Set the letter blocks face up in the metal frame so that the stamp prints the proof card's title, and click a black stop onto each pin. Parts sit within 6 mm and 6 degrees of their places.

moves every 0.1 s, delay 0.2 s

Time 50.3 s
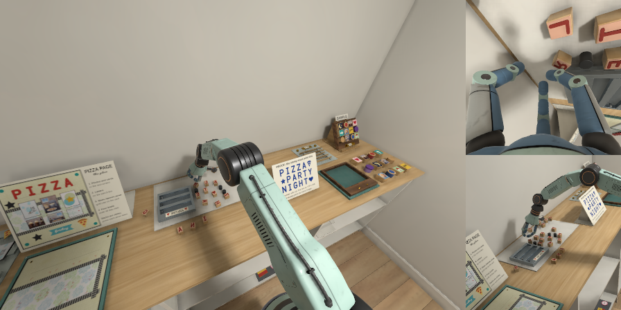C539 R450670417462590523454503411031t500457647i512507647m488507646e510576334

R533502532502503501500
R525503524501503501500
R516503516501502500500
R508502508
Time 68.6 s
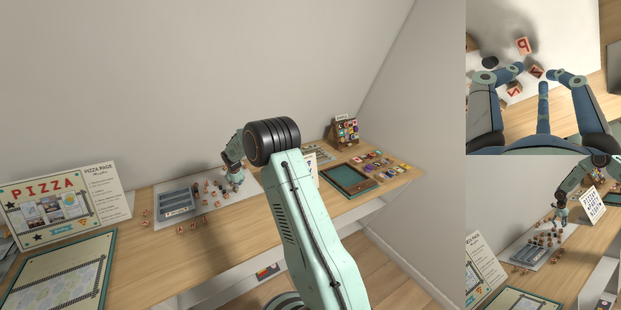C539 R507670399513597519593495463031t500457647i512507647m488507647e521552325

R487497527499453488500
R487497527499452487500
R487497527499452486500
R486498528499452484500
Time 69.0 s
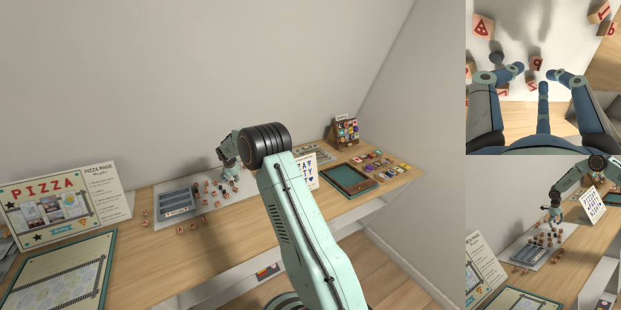C539 R502668411515595526593478530031t500457647i512507647m488507647e518558328

R486498527498452483500
R487498527498453483500
R487499527498453482500
R487501527498454481500
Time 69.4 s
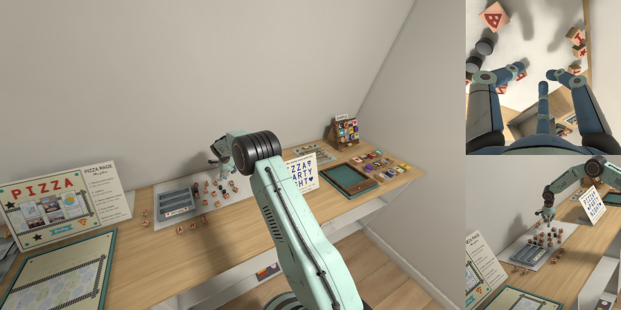C539 R496667423516593534543463582031t500457647i512507647m488507647e515566332

R486502527498454480500
R486503528497454479500
R486503527497455478500
R488505525498460480500
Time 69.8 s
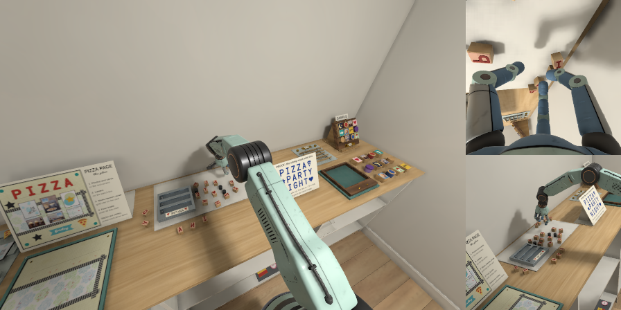C539 R490667435518590541470465589031t500457647i512507647m488507647e511578336

R490507521498466482500
R493508515499475486500
R495508510500483491500
R498504505500491496500
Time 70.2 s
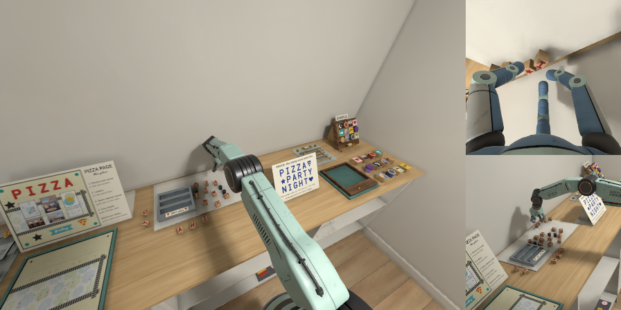C539 R486670444519586547423484562031t500457647i512507647m488507647e509593339

R499502502
hold
hold
hold
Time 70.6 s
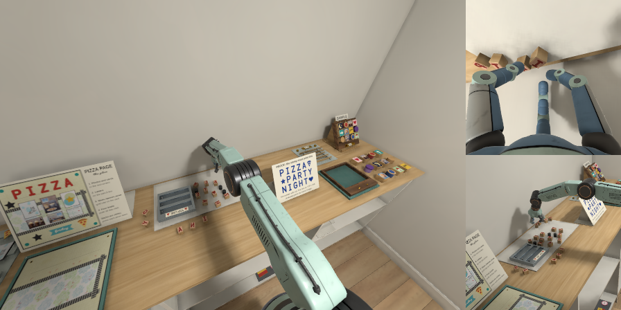C539 R485671446518586548418487556031t500457647i512507647m488507647e508595339

R501503501
R501508501
R501512500501500499500
R501514500
R500514500500500500500
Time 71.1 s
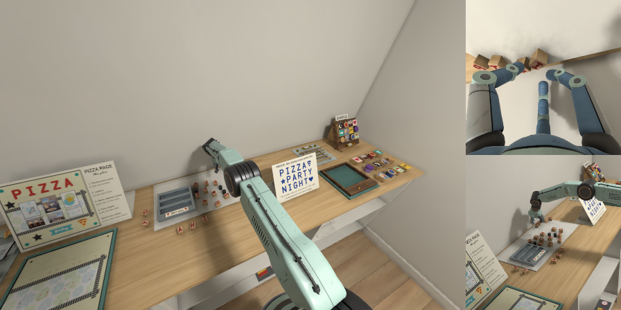C539 R486673446518586548418486556031t500457647i512507647m488507647e508597339

R500512500
R500507500
R500504500
R500502500
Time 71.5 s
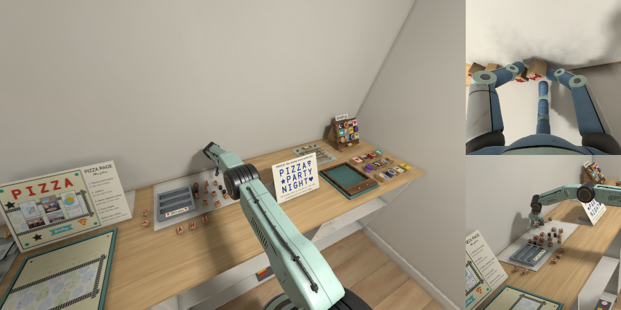C539 R486679446519586548418487556031t500457647i512507647m488507647e508601339

hold
hold
hold
Rt500515500i497498500m503498500
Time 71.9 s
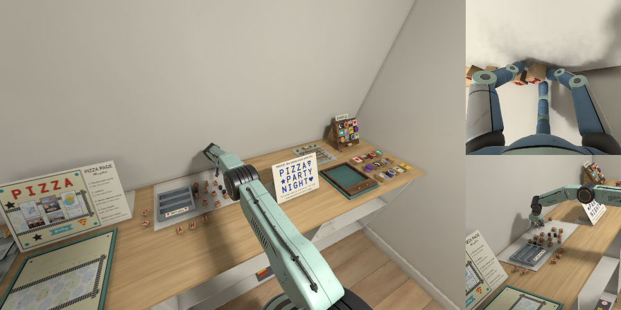C539 R486680446519585548418487556031t500457647i512507647m488507647e508601340

hold
hold
hold
Rt500504499i498499499m502499499
Rt500506498i497498499m503498499
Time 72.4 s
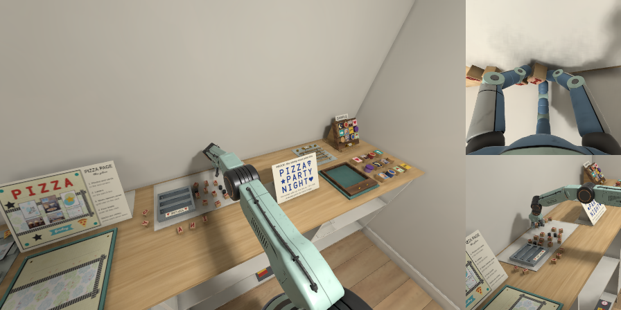C539 R486680446519585548418487556019t500470647i510506647m490506647e508601340

Rt500507498i496497499m504497499
Rt500507498i496496499m504496499
Rt500508497i497495498m503495498
Rm502494497
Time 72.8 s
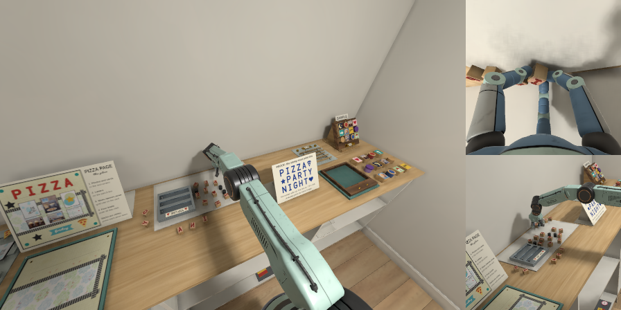C539 R486680446519585548418487556016t500472647i508506647m492506647e508601340

hold
hold
R500494500
R500487500
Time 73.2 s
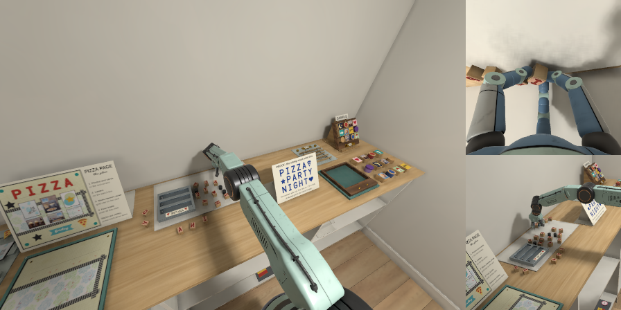C539 R486680446519585548418487556015t500472646i507505647m492505647e508601340

R500480500
R500478498500501500500
R501484490498507503500
R502492480496514506500
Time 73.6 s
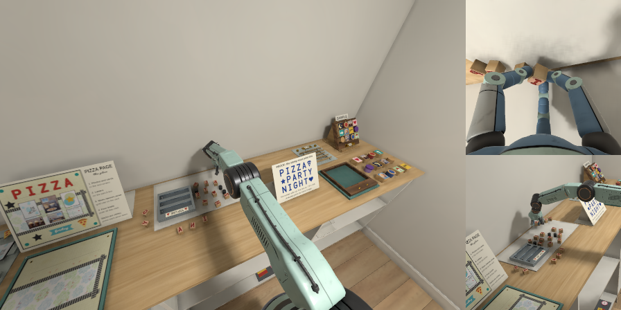C539 R486673446519585549418486556015t500472646i507505647m492505646e508595339

R503497467493524509500
R504498455492533510500
R504498447491539510500
R505499443490543508500
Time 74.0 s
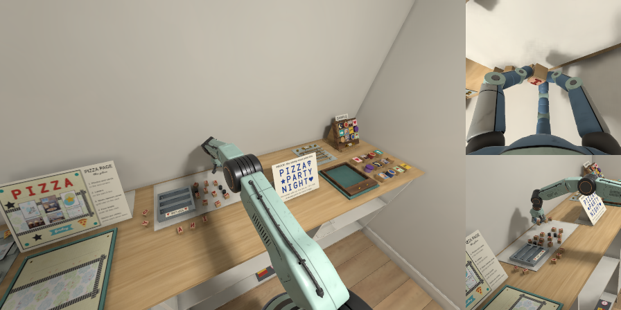C539 R487670435521590537437483576015t500472646i507505647m492505646e508584336

R506500441490545505500
R506501441491546502500
R505501442492546499500
R505501443492545496500
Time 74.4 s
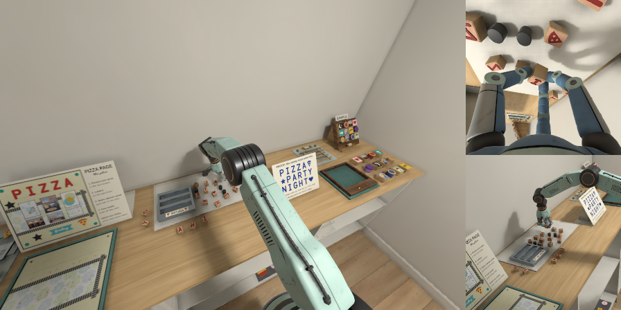C539 R489670409527596511497490599015t500472646i507505647m492505646e508573332

R505501441492546492500
R505500443493544490500
R505502448494539488500
R505504455495534487500
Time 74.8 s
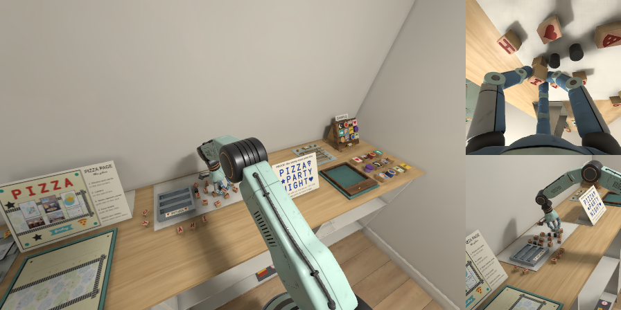C539 R491670384531593482559496581015t500472646i507505647m492505646e507567329

R503506466496525489500
R502507478497516493500
R501511489498508496500
R501515496
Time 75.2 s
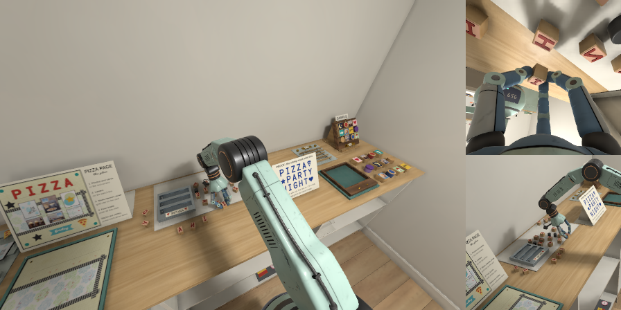C539 R493672366533587463587487548015t500472646i507505647m492505646e506567328

R500517500
R500517500
R500513500
R500508500
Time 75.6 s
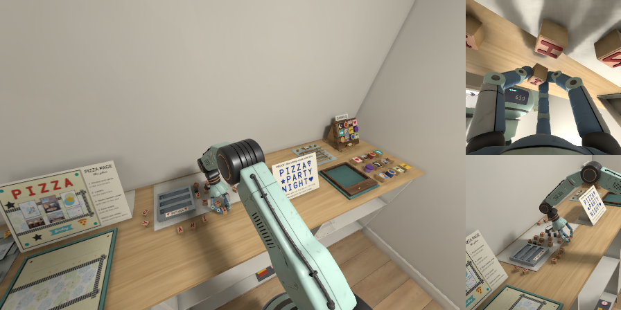C539 R493678364534585460588486545015t500472646i507505647m492505646e505572330

R500504500
hold
hold
Rt500487500i504503500m496503500
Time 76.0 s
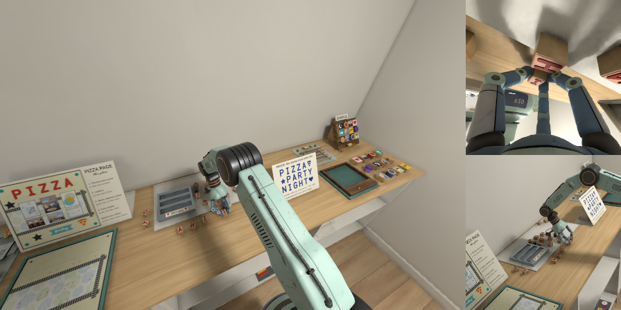C539 R493681364534585460588486545015t500472646i507505647m492505646e505573331

Rt500480499i507504500m493504500
Rt500480499i509505500m491505500
Ri503502500m497502500
Rt500501500i500499500m501499500
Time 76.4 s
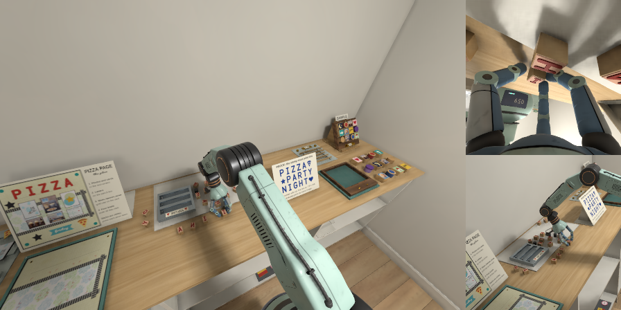C539 R493681364534585460588486545031t500457646i511508646m488507646e505573331

Rt500505501i498498500
Rt500506501i498498500
Rm501499500
hold
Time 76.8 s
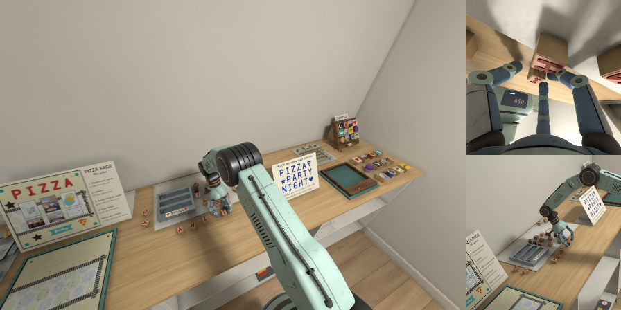C539 R493681364534585460588486545033t500455646i512508646m487508646e505573331

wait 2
R500493500
R500484500
R500476500
R500474501500499501500
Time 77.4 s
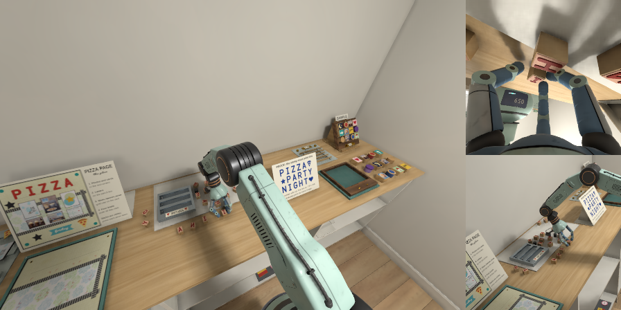C539 R493679364534585460588486545031t500457647i511507646m488507646e505571330

R500482508499493505500
R500492516499485509500
R501498526499475514500
R501498535498465519500
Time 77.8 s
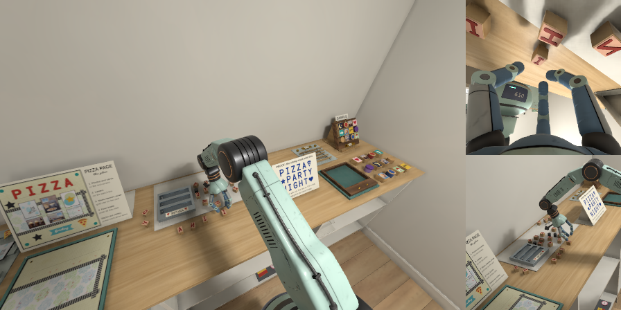C539 R493671367532587462585491551031t500457647i511507646m488507646e507566329

R501499541499458521500
R501500543501455520500
R501500545503451519500
R502500544504451516500
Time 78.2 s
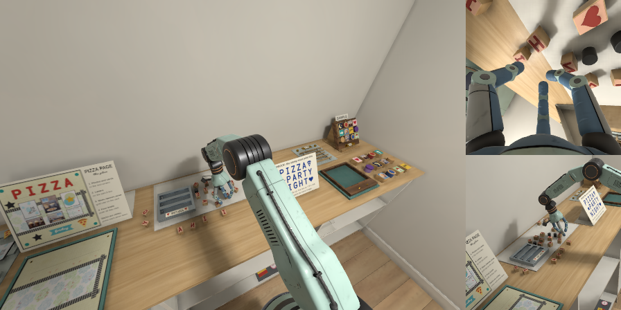C539 R493670379525593473555509583031t500457647i511507646m488507646e510566330

R502499545505449514500
R501500544507450511500
R501500544509450509500
R501500544510450507500
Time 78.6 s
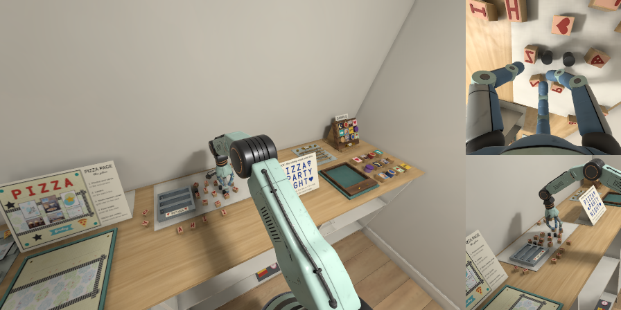C539 R494670402512599495472509596031t500457647i511507646m488507646e515569334

R501500545511450504500
R501500545513450502500
R501501545515450500500
R502501543516452498500
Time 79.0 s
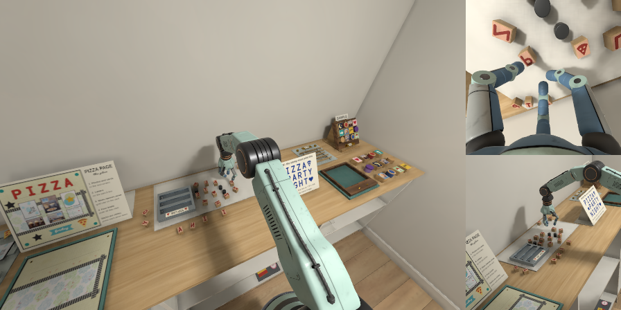C539 R494670422500599514414493551031t500457647i511507646m488507646e519575338

R502502541516455496500
R501503535515463495500
R500503525512473496500
R500502516508483497500
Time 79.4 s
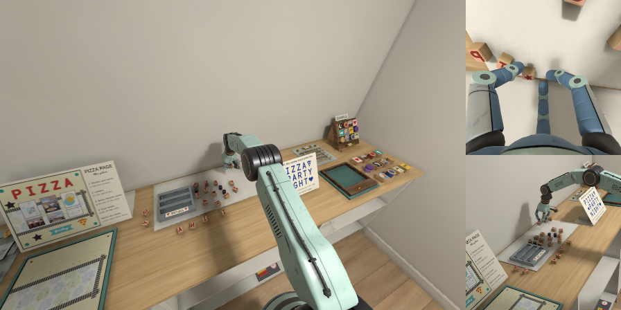C539 R495670438490595529401492490031t500457647i511507646m488507646e522582341

R500501509505491499500
hold
hold
hold
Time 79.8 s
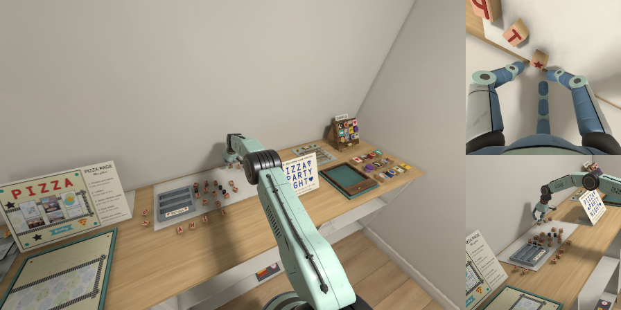C539 R495671447484591537408500461031t500457647i511507646m488507646e524587343

hold
R499502501497500499500
R498504501495500498500
R499511500
